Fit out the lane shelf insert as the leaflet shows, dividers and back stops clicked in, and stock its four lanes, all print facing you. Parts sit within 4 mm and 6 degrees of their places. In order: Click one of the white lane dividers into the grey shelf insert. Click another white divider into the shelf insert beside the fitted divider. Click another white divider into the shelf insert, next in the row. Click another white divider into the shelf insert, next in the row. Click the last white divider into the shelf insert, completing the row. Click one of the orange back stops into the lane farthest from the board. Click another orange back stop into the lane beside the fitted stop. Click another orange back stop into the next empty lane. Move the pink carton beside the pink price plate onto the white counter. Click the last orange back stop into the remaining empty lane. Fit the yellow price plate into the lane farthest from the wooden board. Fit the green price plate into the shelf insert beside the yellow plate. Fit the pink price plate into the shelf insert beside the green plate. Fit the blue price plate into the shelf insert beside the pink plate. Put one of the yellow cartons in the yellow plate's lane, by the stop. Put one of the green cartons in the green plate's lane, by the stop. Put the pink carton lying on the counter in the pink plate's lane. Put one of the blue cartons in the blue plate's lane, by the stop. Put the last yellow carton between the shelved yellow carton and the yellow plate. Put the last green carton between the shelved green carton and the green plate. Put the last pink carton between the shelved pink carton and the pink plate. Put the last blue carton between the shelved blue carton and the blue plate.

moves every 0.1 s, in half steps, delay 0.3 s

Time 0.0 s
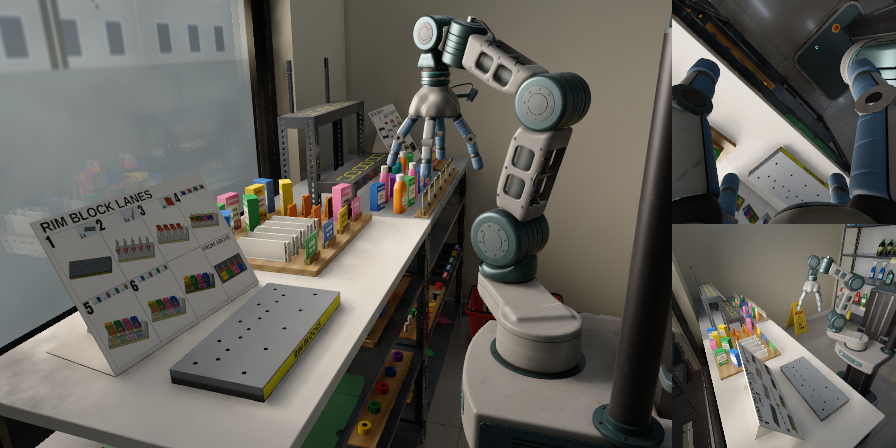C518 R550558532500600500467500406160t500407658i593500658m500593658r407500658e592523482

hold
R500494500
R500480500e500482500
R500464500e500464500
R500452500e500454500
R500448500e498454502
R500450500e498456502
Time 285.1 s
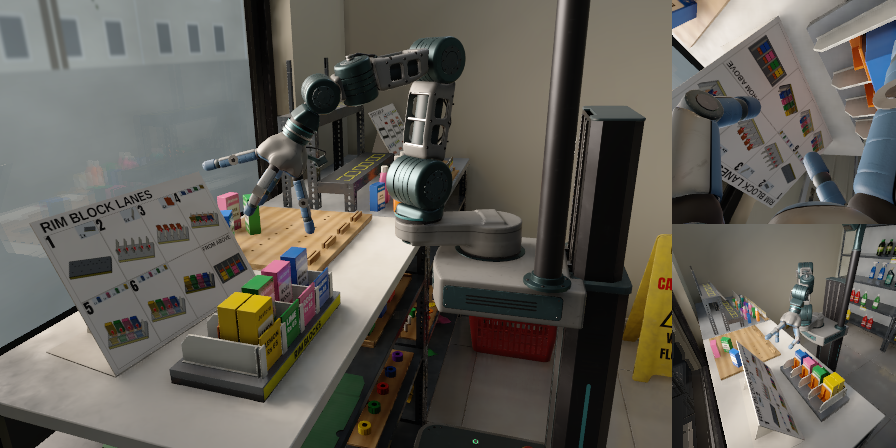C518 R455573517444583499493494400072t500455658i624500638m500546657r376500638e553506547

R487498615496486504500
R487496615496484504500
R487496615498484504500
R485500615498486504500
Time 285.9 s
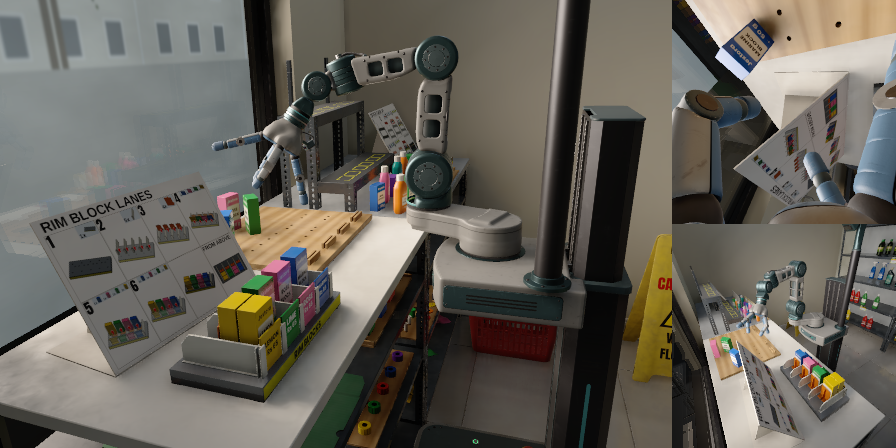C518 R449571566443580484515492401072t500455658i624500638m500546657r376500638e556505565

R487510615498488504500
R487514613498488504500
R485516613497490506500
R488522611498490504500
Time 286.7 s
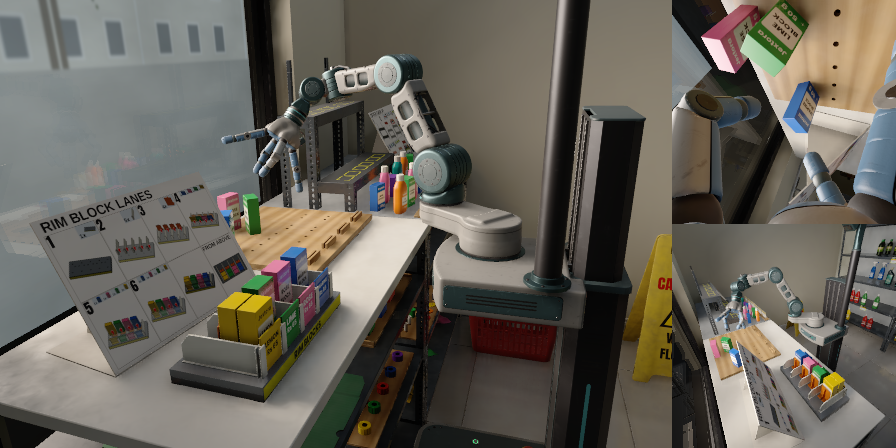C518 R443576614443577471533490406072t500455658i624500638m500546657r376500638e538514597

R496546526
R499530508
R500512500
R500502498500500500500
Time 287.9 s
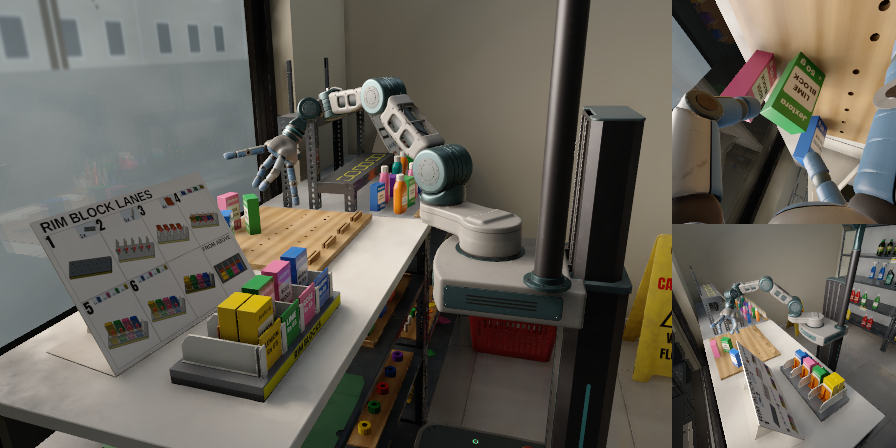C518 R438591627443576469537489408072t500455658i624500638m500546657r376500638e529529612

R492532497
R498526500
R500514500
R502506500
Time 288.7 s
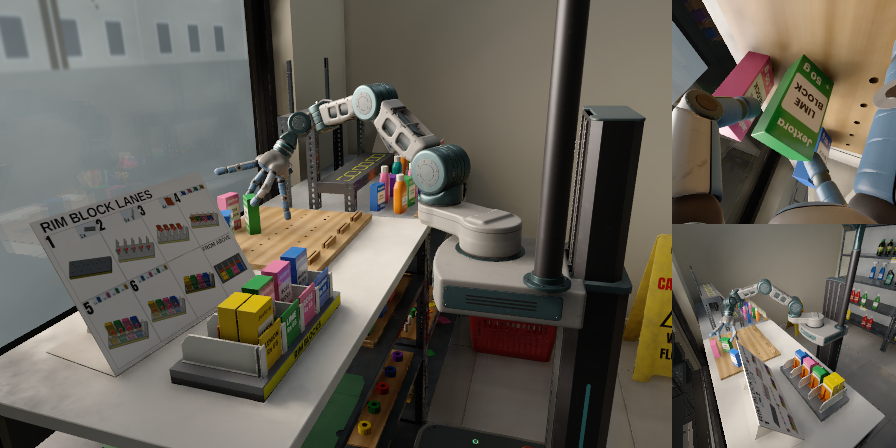C518 R433600624444576468537489408072t500455658i624500638m500546657r376500638e524532611

hold
Rt500506500m500496500
Rt500505500m500497500
Rt500502499m500496499
Rt500508497i497500503m500484495r502500502
Rt500514495i493500506m500475491r505500505
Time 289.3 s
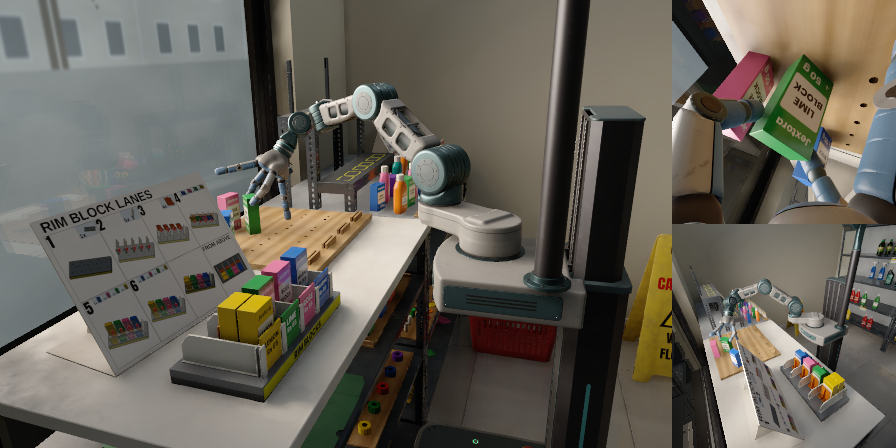C518 R433600624444576468537489408058t500460658i624500638m500537658r376500638e524532611

Rt500516494m500474489r507500506
Ri493500505m500476490r507500506
Rt500514495i493500505m500477491r507500505
Ri493500505m500478491r507500505
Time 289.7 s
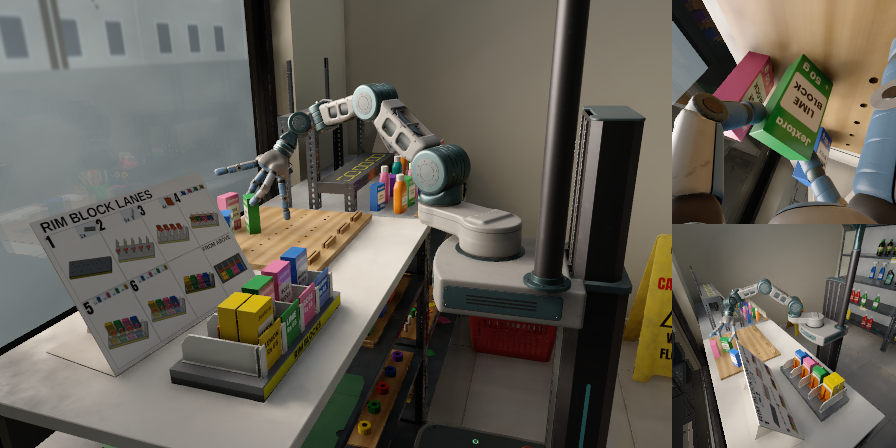C518 R433600624444576468537489408054t500462657i622500640m500535657r377500639e524532611

Ri493500505r507500505
Ri493500505r507500505
R500496500i493500504r507500504
R500484500i494500503r503500502
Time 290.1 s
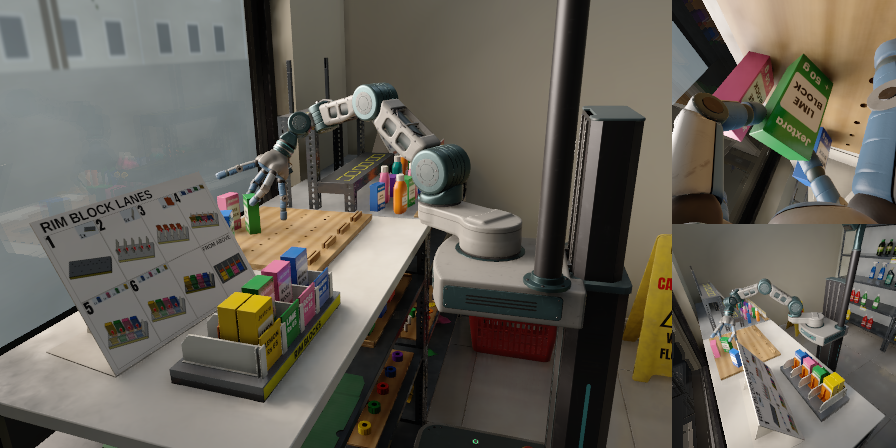C518 R433600624444576468537489408052t500463657i612500647m500534657r387500647e524532611

R501466494
R506450474500502500500i495500502r503500501
R513442451500504500500i495500503r501500501
R521442426500506500500r502500501
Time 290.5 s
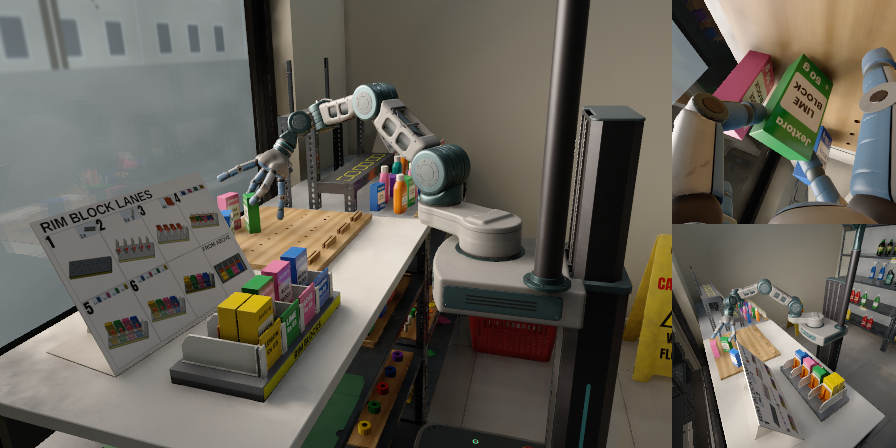C518 R433600624444576468537489408052t500463657i605500652m500534657r394500652e524532611

R527448406500510500500
R530456396498512500500i499500500r499500499
R530464392498512498500r501500500
R530470392498514498500
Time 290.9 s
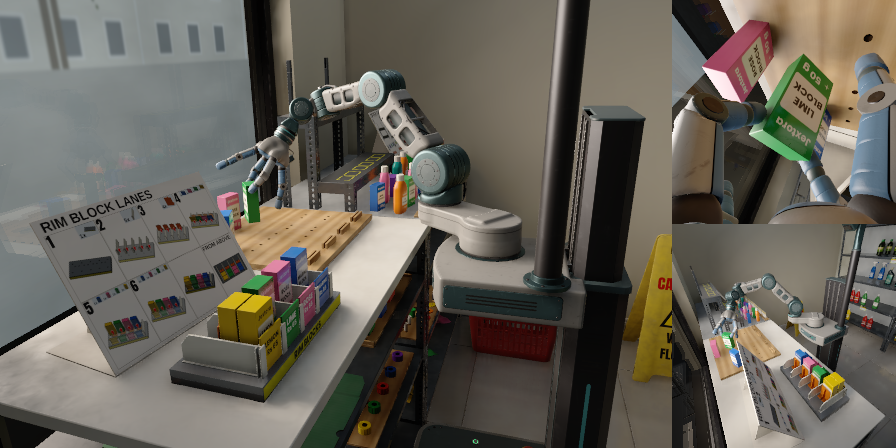C518 R434589617443576469535489407052t500463657i599500655m500534657r395500653e529522603

R528472390498514498500r504500502
R530472390498514498500
R530474392500516500500r504500502
R530476392500516500500e568492444
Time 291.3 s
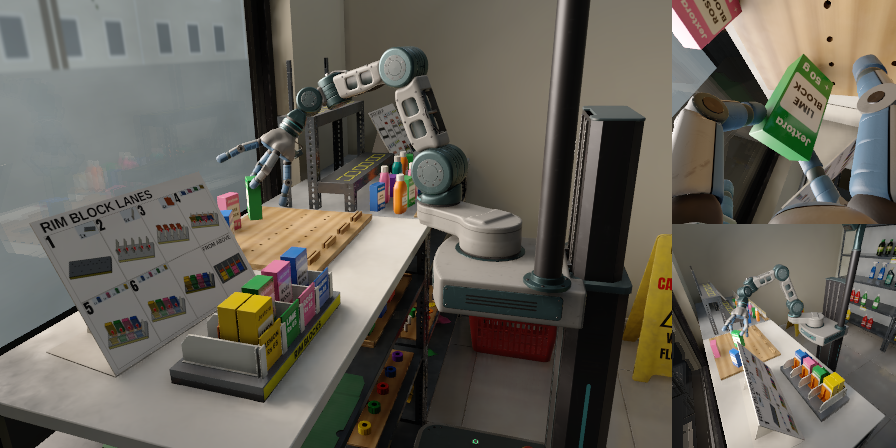C518 R441580592439576475525488404052t500463657i597500656m500534657r397500653e542509584

R530476390498516498500
R528474390498516498500
R529476388498516498500
R529476388498518500500
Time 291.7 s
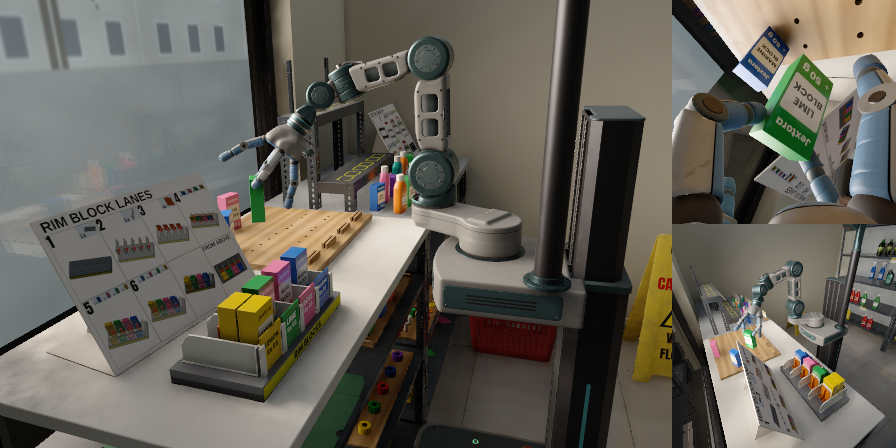C518 R448574569437575482513487402052t500463657i598500656m500534657r401500655e556505569

R528476390498518500500
R528478390498518500500
R529480388498516498500
R529480388500516498500
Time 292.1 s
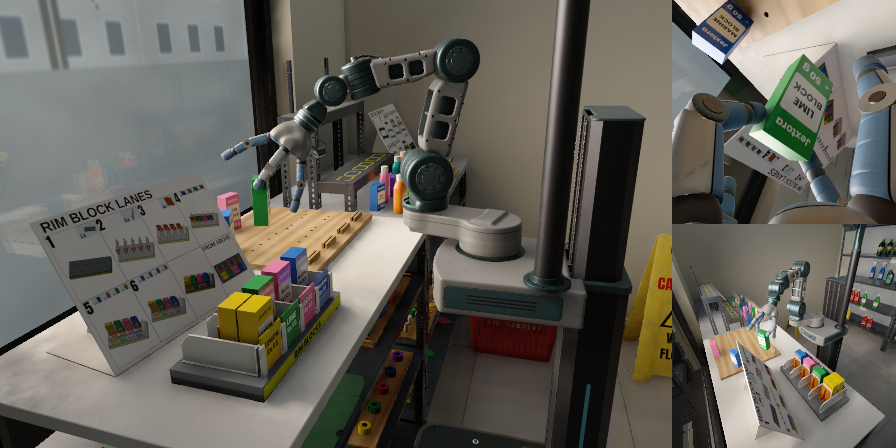C518 R454569546435575489500485401052t500463657i598500656m500534657r401500655e567507562

R529482388500516500500
R527486386500516500500
R527490386500516498500
R527494386500516500500
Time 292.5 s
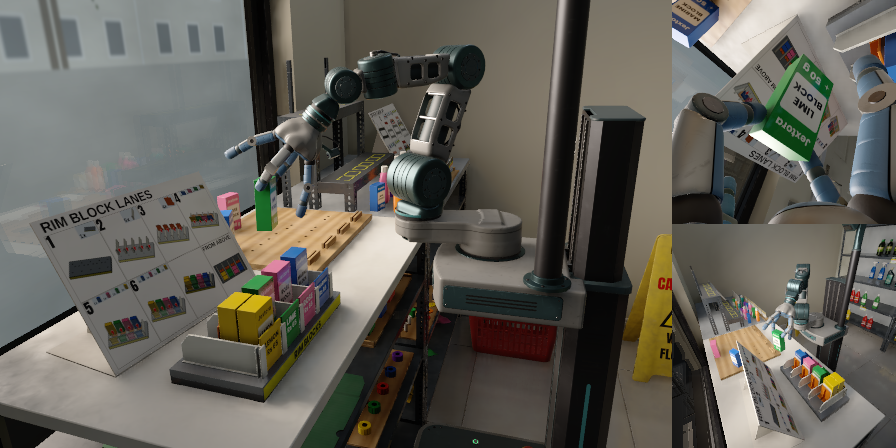C518 R459565526434575495489484402052t500463657i598500656m500534657r401500656e566510559

R525498384500514500500
R525502386500514500500
R525508388500512500500
R524518390500510500500
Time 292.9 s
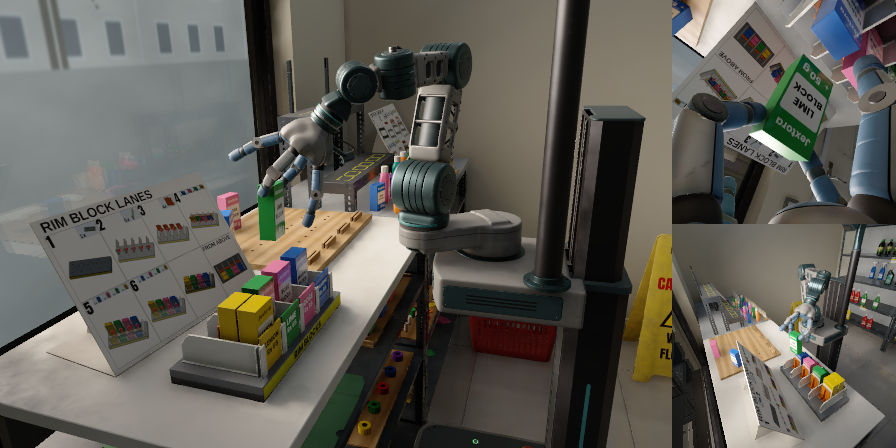C518 R466562500434575503476483404052t500463657i598500656m500534657r401500656e557509545

R524530396498506500500
R518546417
R513556443500500502500
R507552469
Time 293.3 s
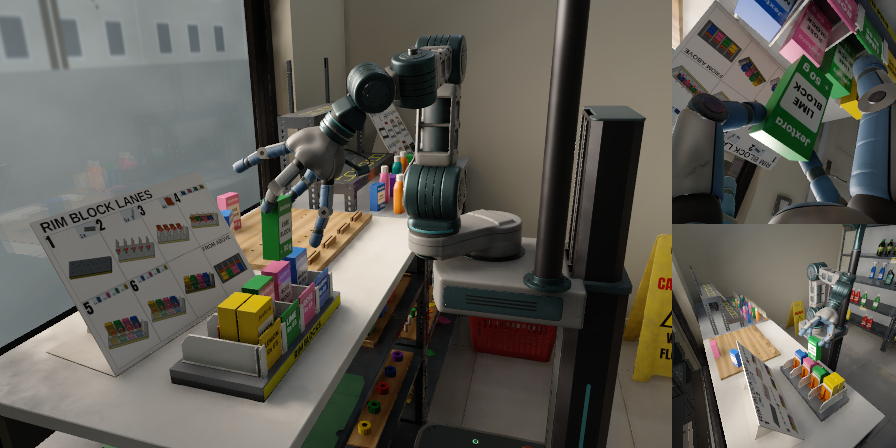C518 R472564476435576509468483407052t500463657i598500656m500534657r401500656e551505523

R503540488
R502522500
R500508502
hold
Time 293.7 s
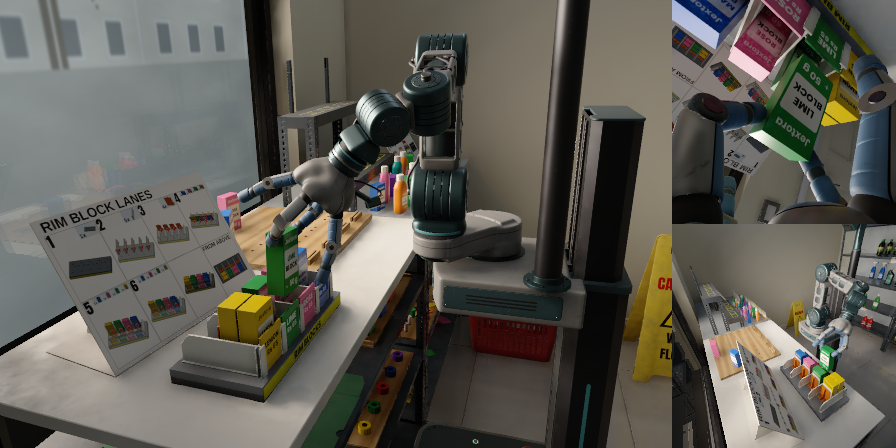C518 R475574462435575509466482408052t500463657i598500656m500534657r401500656e549505510

hold
hold
R492504503500500498500
R484510504502500498500
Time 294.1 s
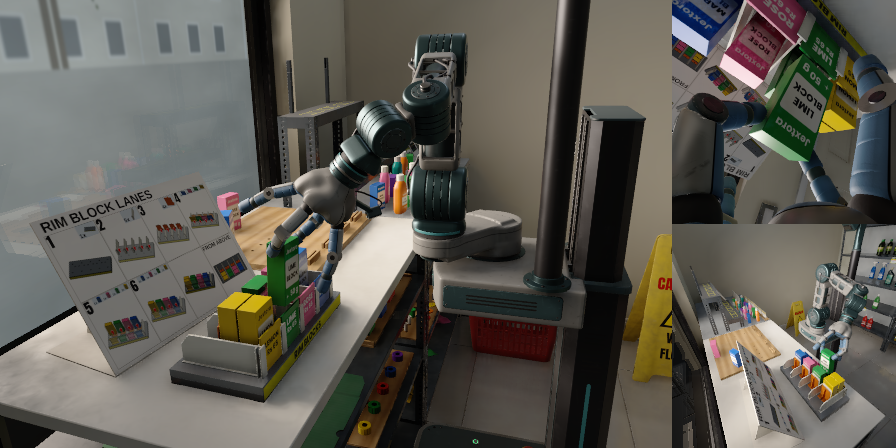C518 R475577462435575509467482407052t500463657i598500656m500534657r401500656e549505509

R482522504502500498500
R486536503
R494548503
R498556502
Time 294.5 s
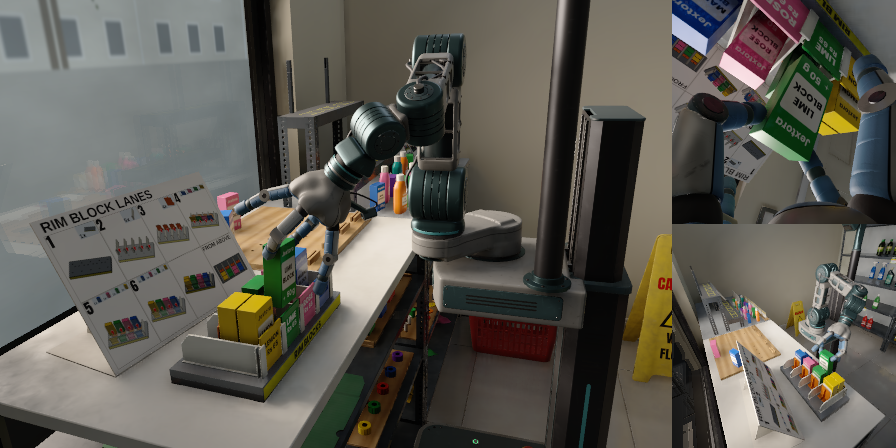C518 R472579463435576510466483407052t500463657i598500656m500534657r401500656e548505509

R502558500
R502554500
R502538500
R500522500
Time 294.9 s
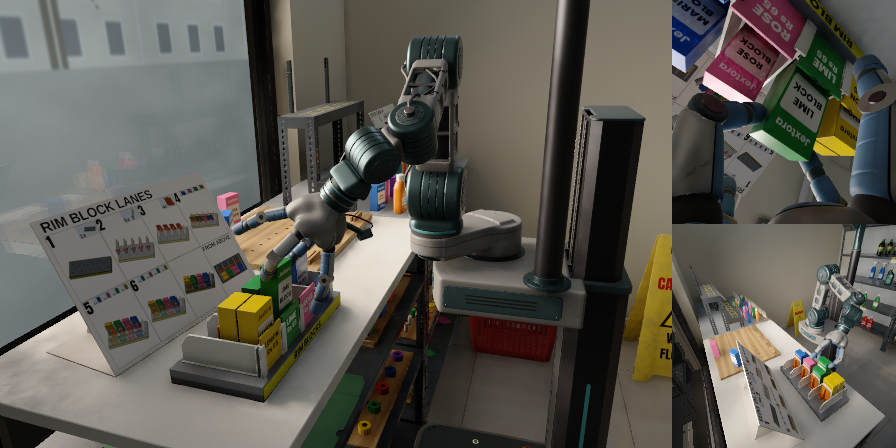C518 R471590463436576510466484407052t500463657i598500656m500534657r401500656e546506506

R500510500
hold
hold
hold
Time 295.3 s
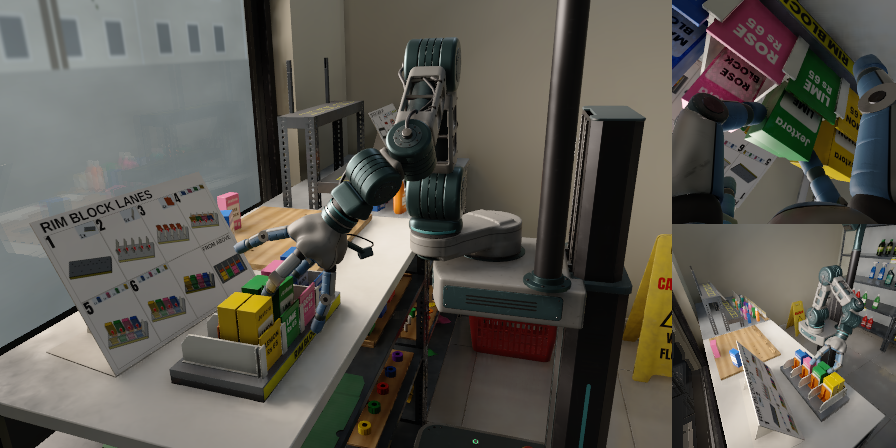C518 R471597463435576510466484407052t500463657i598500656m500534657r401500656e544507502

Rt500507498m500488496
Rt500501500m500501500
Rt500498500m500502500
Rt500496500m500503500
Rt500497500
hold
Rt500502500
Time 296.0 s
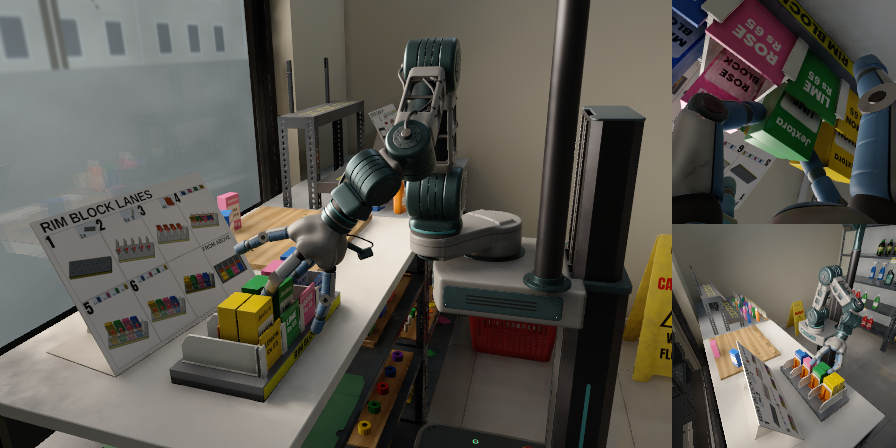C518 R471597463436576510466483407056t500462657i598500656m500537658r401500656e544507502

hold
hold
hold
hold
hold
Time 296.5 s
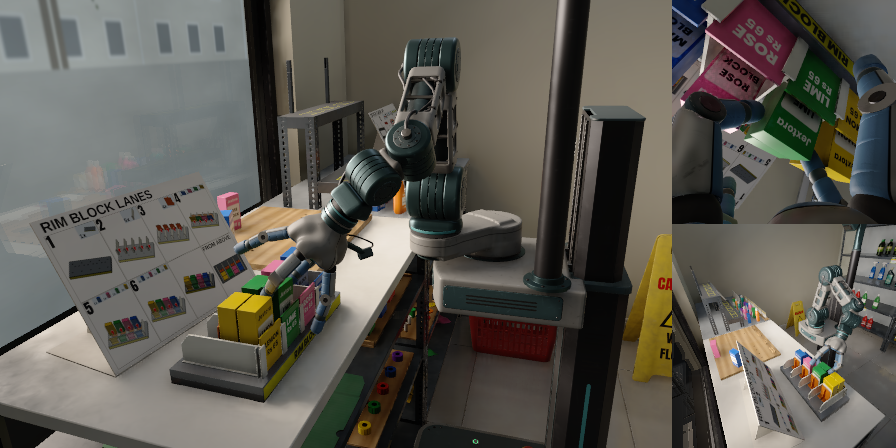C518 R471597463436576510466483407060t500460657i598500656m500538657r401500656e544507502

R500492502
R500476502
R500454504
R499436508
R494430524t500499500i509500495m500502500r492500495
R485436551t500498500i517500490m500503500r485500491
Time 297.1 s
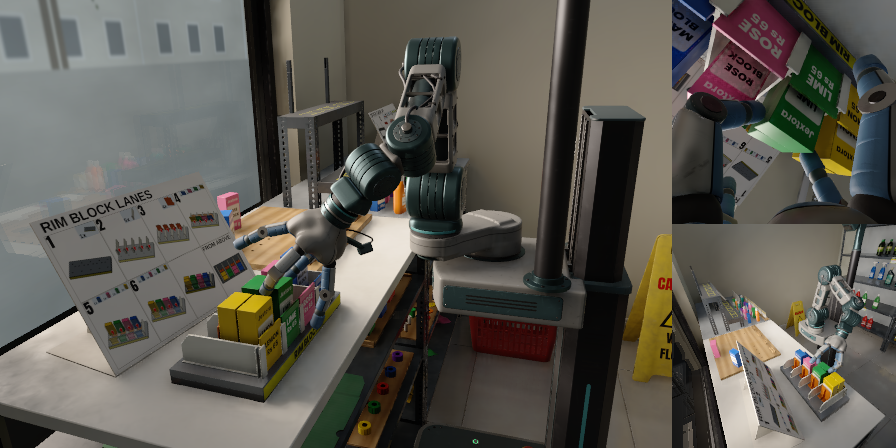C518 R471594463436576510466483407059t500461657i598500656m500538657r401500656e544507503

R477446576500502498500i518500489r483500489
R473458594500502496500t500499501i516500489r484500489
R470470602500504496500t500499501
R468478605i507500494r492500494
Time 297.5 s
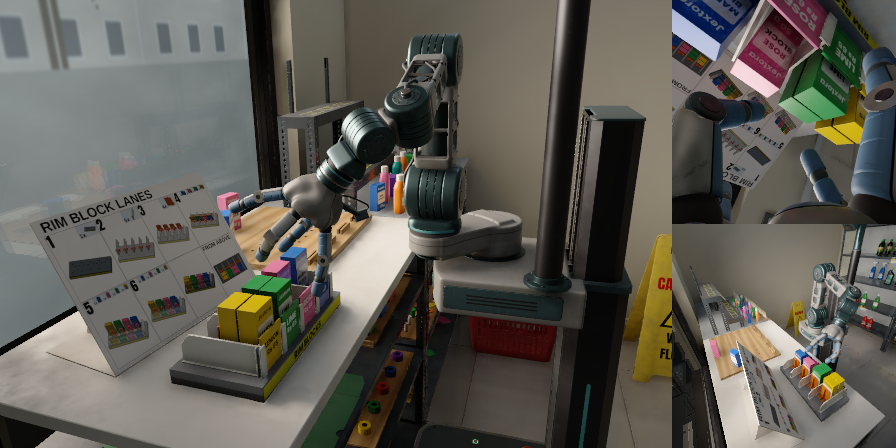C518 R470581468436576509467483407061t500460657i605500652m500540657r395500652e547505513

R468486607500504498500i504500496
R470490608500504496500i503500497
R470494608
R470496608500502496500r499500499
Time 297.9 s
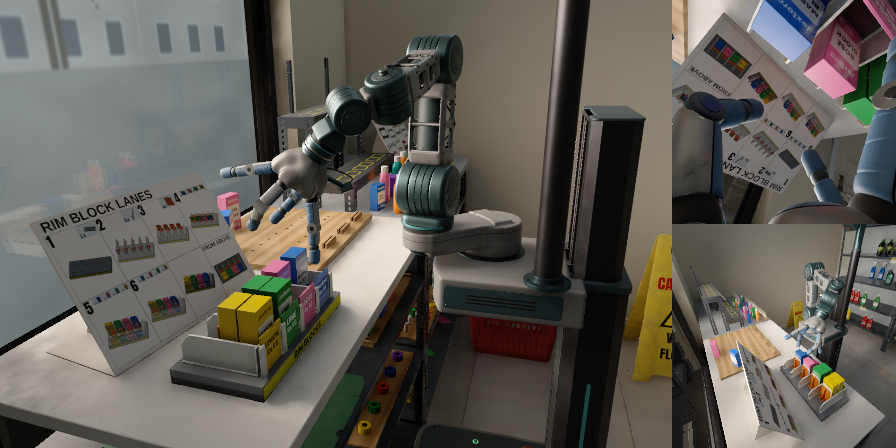C518 R463574492438577511464484408064t500459658i622500640m500541657r378500640e549505529

R470496610498504496500
R468496607498504496500
R468496607500504496500
R470496608500504496500
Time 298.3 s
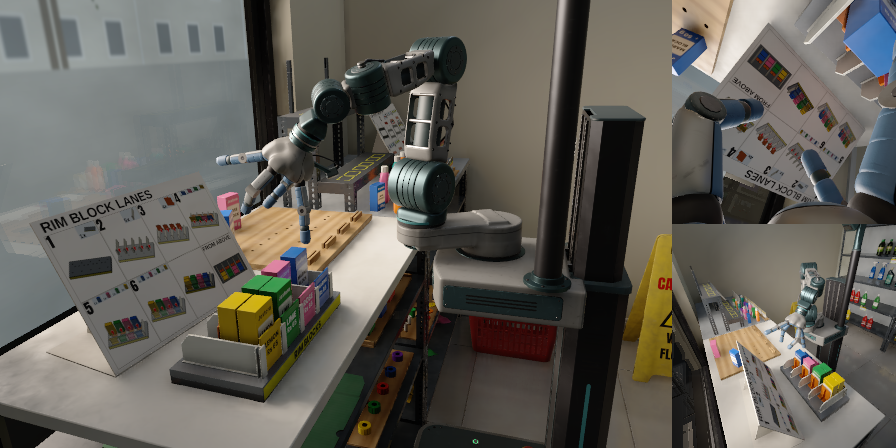C518 R456573515440579512462486409064t500458658i624500638m500541657r376500639e552506541

R470498608498504498500
R470498610498504498500
R470496608500504498500
R468496607500504496500
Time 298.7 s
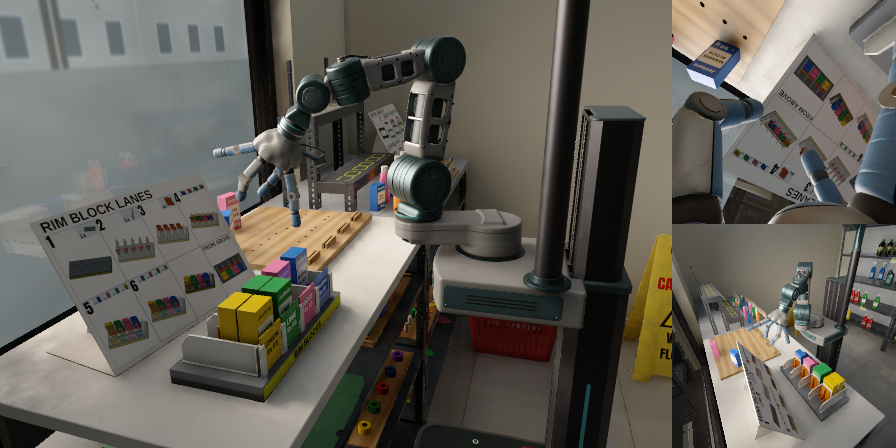C518 R449572538443581514459487410064t500458658i624500638m500541657r376500638e553506548

R468498607
R470502608498502498500
R470502608498504498500
R470504608500504498500
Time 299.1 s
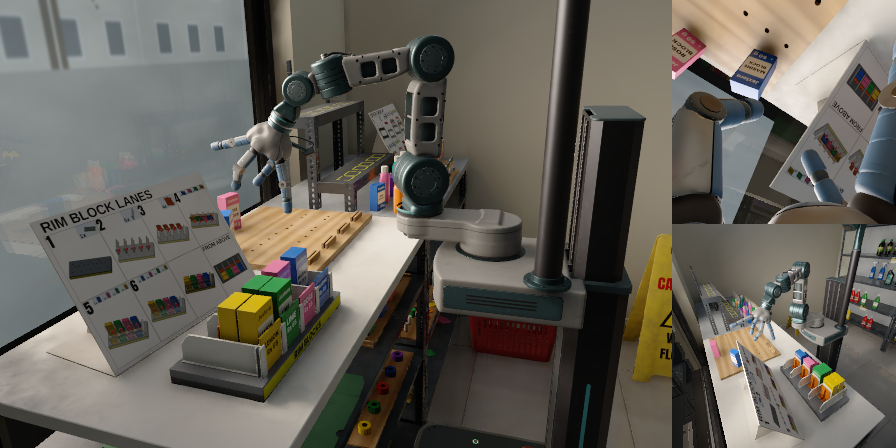C518 R443572561446583515456488411064t500458658i624500638m500541657r376500638e549505553

R470508608500504498500
R470510608500504498500
R470512608500502498500
R470514606500502498500
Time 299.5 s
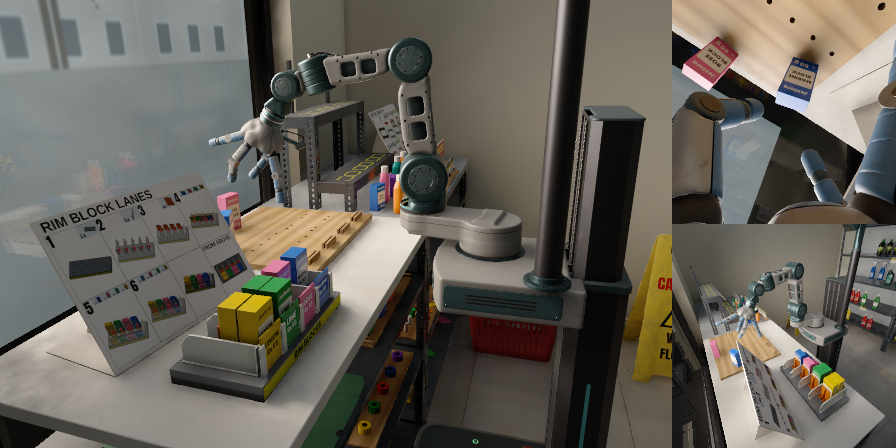C518 R436573584449584516454488412064t500458658i624500638m500541657r376500638e541505560

R470518606500504498500
R470524606
R473536594500502500500
R481546575
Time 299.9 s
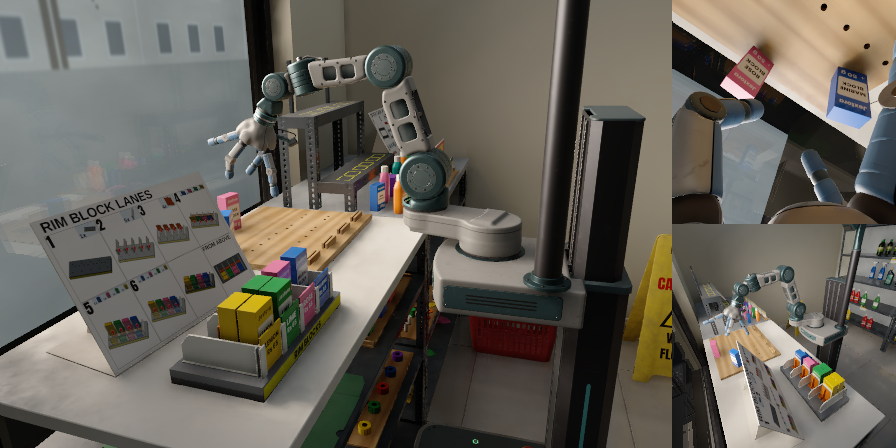C518 R430575607451586516452489413064t500458658i624500638m500541657r376500638e530509570

R488548547
R492544521
R495530506
R500514500
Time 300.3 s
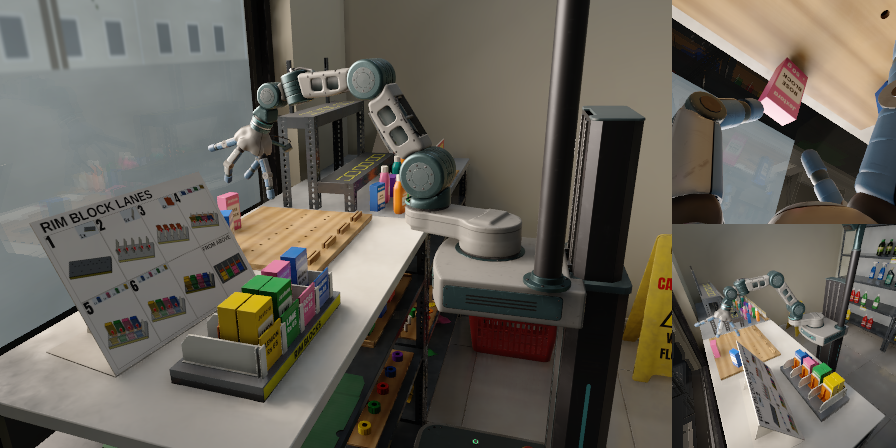C518 R425584626453586517451490414064t500458658i624500638m500541657r376500638e520516582

hold
hold
hold
R490502503t500496500m500504500
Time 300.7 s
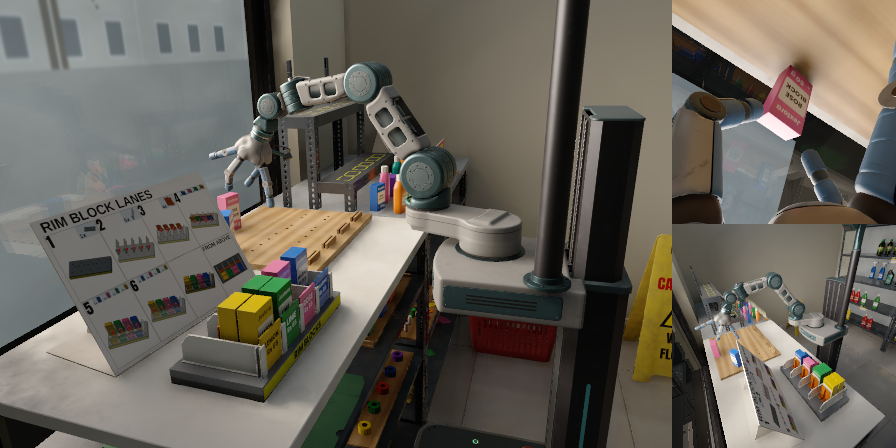C518 R424589627452586517451490414064t500458658i624500638m500541657r376500638e518518584

R477508506
R463518511
R457524512
R467530511
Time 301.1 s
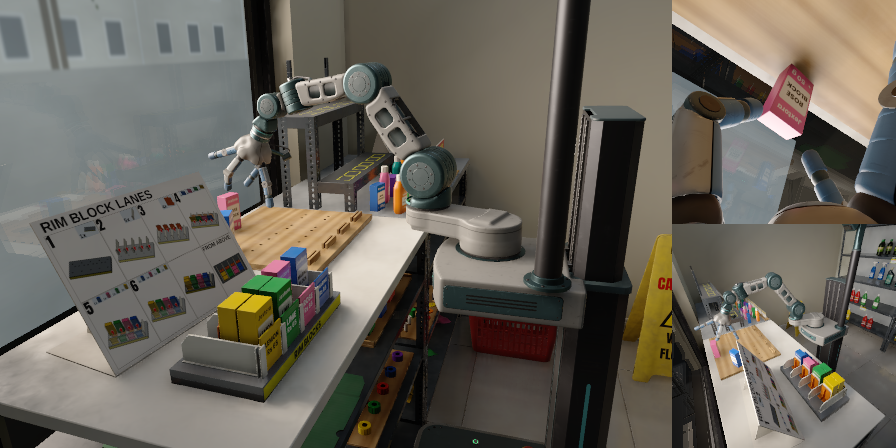C518 R423589628452586517451490414068t500456658i624500638m500543658r376500638e518518584

R481534506
R492532503
R498526500500500500500
R500516500
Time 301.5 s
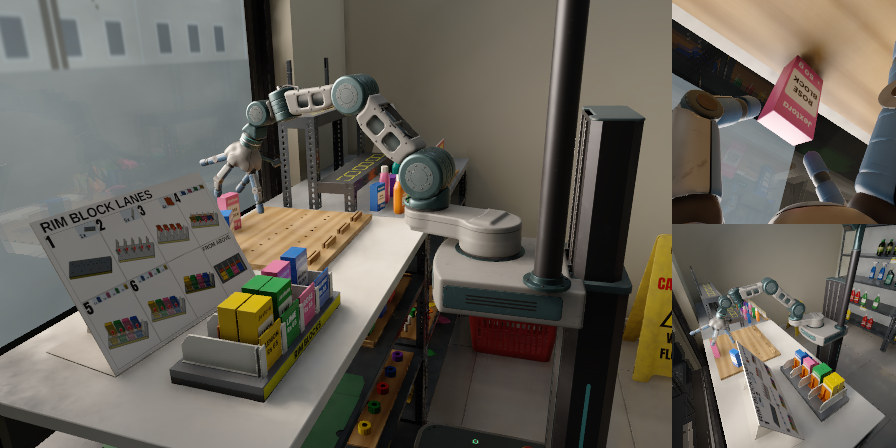C518 R415595630452586517451490414072t500455658i624500638m500545658r376500638e510525587

hold
hold
hold
Rt500506500m500495500
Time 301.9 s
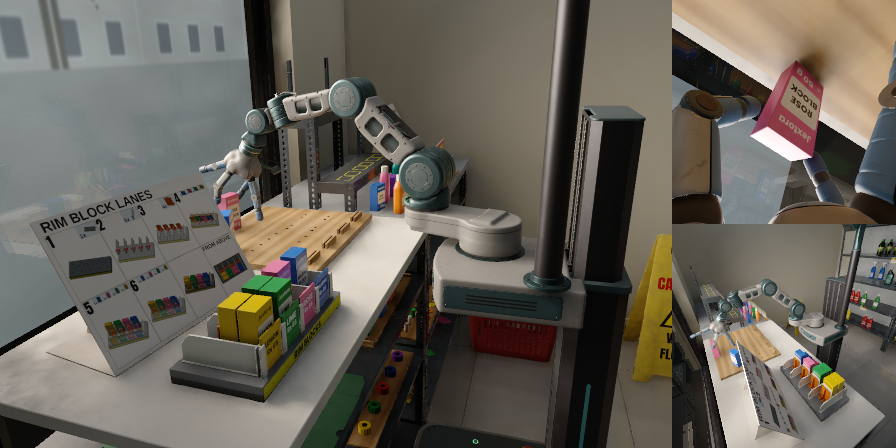C518 R415600630452586517451490414072t500455658i624500638m500545658r376500638e508527587

hold
Rt500506500m500495500
Rt500506500m500495500
Rm500495500
Rt500503499m500496499
Rt500509497i498500502m500486496r502500502
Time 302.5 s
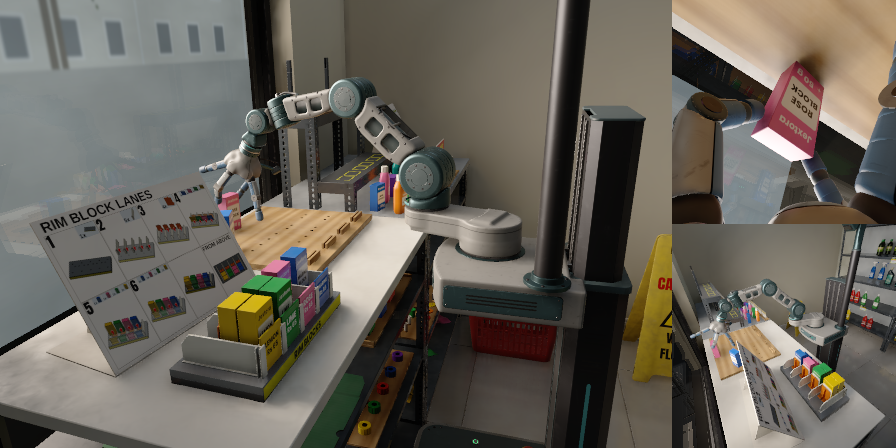C518 R415600630452586517451490414061t500461658i624500638m500541658r376500638e508527587

Rt500515494i495500504m500477491r506500505
Ri493500506r507500506
Ri493500505m500479492r507500506
Rt500513496i493500505r507500505
Ri493500505r507500505
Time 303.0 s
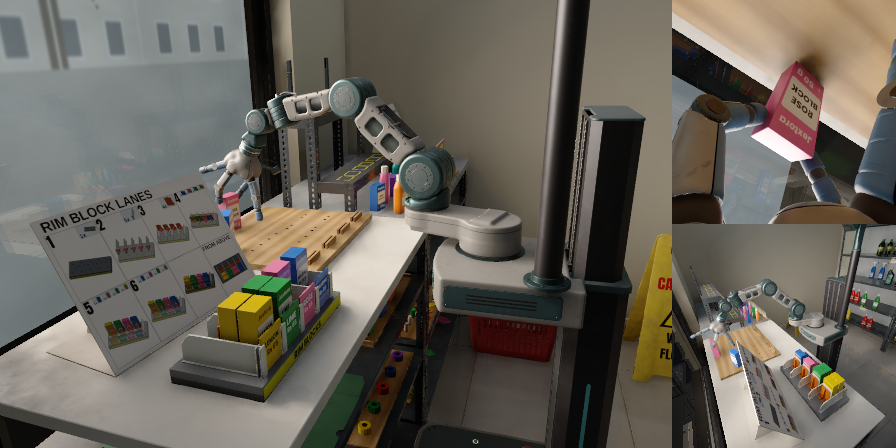C518 R415600630452586517451490414053t500465657i622500640m500537657r378500640e508527587

Ri493500505r507500505
R502496500i493500504r507500505
R502482498i493500504m500480493r507500505
R503466494i494500504r504500502
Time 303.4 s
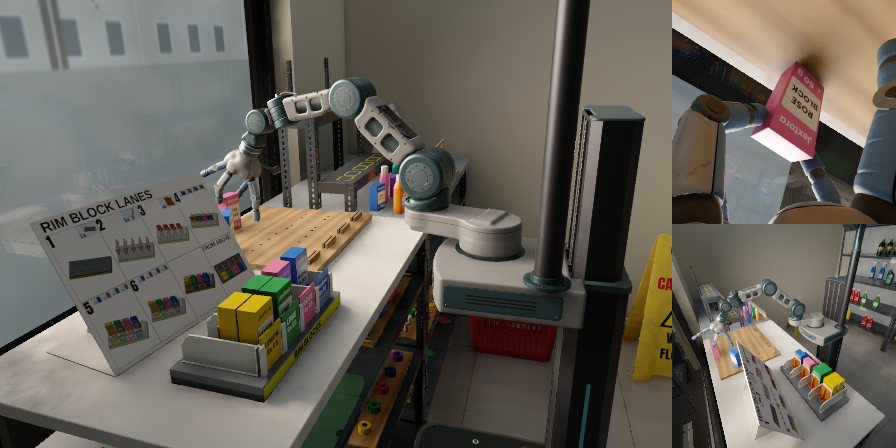C518 R415600630452586517451490414053t500465657i613500646m500537657r387500647e508527587

R512448479t500512496r500500499
R526438460i496500503r496500498
R540438437i494500503m500481493r498500499
R551444422498498500500i494500503r503500501
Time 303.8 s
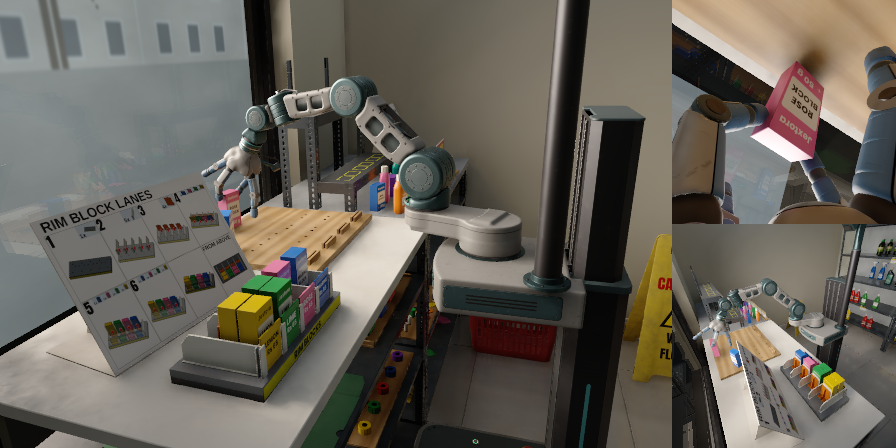C518 R415596630452586517451490414053t500465657i605500651m500537657r395500653e509526587

R556454413498496500500r501500500
R561460411
R559466409498496498500m500480493r504500502
R559470407498496498500r506500503
